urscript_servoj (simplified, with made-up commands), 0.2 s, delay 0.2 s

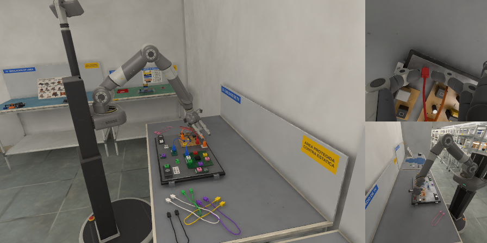R joints 21 48 9 105 -26 16 89, 643 -134 51, 25 -4 -97, 3 -100 5, 20, tips 0 -23 158, 30 123 158, 0 20 160, -30 124 157. Torso joints 882. Base. Camera -149 -1444 739, 43 83 -36, 87 -48 -6
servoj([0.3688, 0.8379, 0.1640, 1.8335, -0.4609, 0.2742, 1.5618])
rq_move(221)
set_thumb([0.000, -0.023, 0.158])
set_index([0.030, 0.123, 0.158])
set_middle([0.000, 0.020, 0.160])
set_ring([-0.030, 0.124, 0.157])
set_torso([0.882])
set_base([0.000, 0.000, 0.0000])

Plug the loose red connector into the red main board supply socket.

rq_move(241)
set_thumb([0.000, -0.018, 0.158])
set_index([0.030, 0.125, 0.157])
set_middle([0.000, 0.013, 0.160])
set_ring([-0.030, 0.124, 0.158])
set_base([0.000, 0.000, 0.0004])
